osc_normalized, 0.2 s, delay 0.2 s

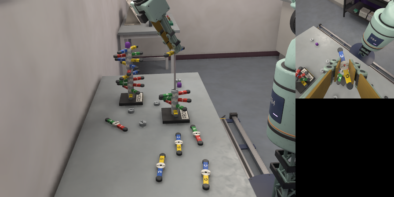R 568 -60 335, -46 -28 -84, -52 86 0, 29. Camera 678 1141 645, 1 -91 -41, -100 1 -4

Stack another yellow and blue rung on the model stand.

[-0.001, -0.001, -0.034, 0.000, 0.000, 0.000, 0.77]
